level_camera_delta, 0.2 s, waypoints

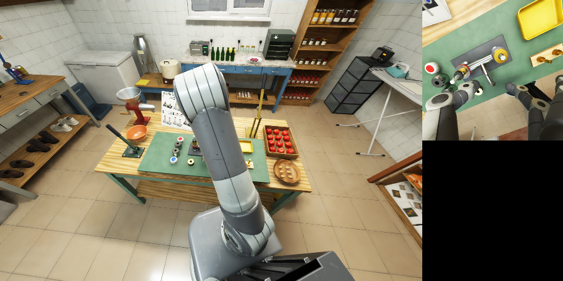R -19 649 599, 3 100 -3, 83 -4 -56, 54, tips 0 -40 176, 30 124 157, 0 38 178, -30 124 158. Base. Head -19 49. Camera 897, 0 76 66, 100 0 0

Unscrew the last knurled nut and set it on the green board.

R520508512501555500501t500500500i500499501m500501500r500500500 B500500500 E505503
